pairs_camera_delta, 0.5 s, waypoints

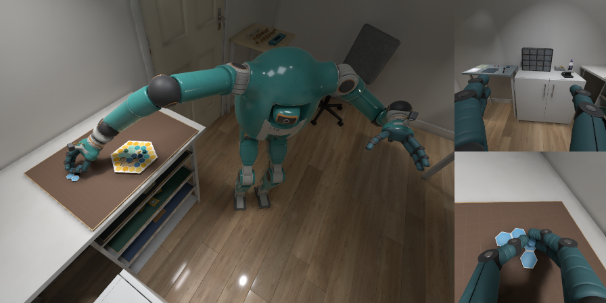R -601 65 828, -73 65 20, -62 -76 20, 3, tips 0 -11 145, 12 5 145, -12 14 147. L 522 11 665, -48 70 -54, -88 -37 30, 126, tips 0 75 145, 12 -74 147, -12 -74 147. Base. Camera 1596, 5 -65 -76

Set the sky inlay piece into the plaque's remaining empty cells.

R: position x=+1 y=-6 z=-7 grip=-3 thumb thumb_x=+0 thumb_y=+2 thumb_z=-1 index index_x=+0 index_y=+1 index_z=+1 middle middle_x=+0 middle_y=-5 middle_z=-2 | L: position x=+0 y=+0 z=+0 rotation rx=+0.0 ry=+0.1 rz=-0.1 | base forward=+0 left=+0 turn_left=+0.0
